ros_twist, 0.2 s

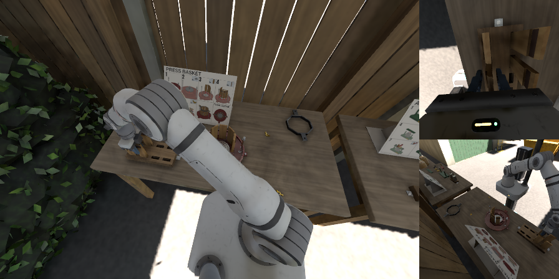R 301 593 110, 0 1 -100, 100 4 0, 32. Base. Camera -8 166 784, 54 12 -83, 22 -98 0

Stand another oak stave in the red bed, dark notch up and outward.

twist: {linear: {x: 0.000, y: 0.000, z: 0.000}, angular: {x: 0.00, y: 0.00, z: 0.00}}
gripper: {position: 0.000}
cmd_vel: {linear: {x: 0.000, y: 0.000}, angular: {z: 0.00}}
